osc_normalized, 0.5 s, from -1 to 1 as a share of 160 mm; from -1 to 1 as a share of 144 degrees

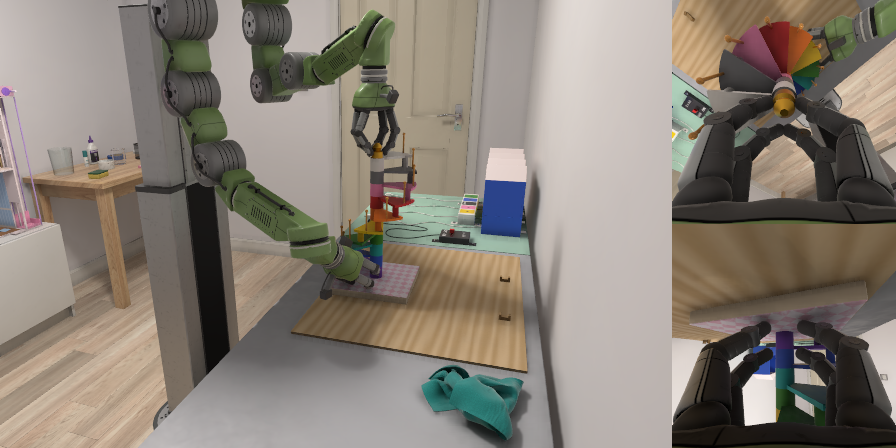R 468 -147 830, 20 76 -61, -97 26 0, 28, tips 18 -21 146, 18 23 145, -18 22 146, -18 -22 146. L 472 -68 1121, 0 0 -100, -72 -70 0, 22, tips 19 19 146, 18 -19 146, -18 -6 146, -18 6 146. Base. Camera 762 -1156 1310, -32 89 -31, 94 33 -1

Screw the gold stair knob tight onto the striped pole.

[0.002, -0.001, 0.005, 0.000, 0.000, 0.000, 0.55, 0.000, 0.000, 0.000, 0.000, 0.000, 0.000, 0.000, 0.000, 0.000, 0.000, 0.000, 0.000, 0.000, 0.000, 0.000, 0.000, 0.000, 0.000, 0.91, -0.005, 0.006, 0.010, 0.000, -0.011, 0.013, 0.000, -0.016, 0.016, 0.000, 0.014, 0.016, 0.000, 0.000, 0.000]
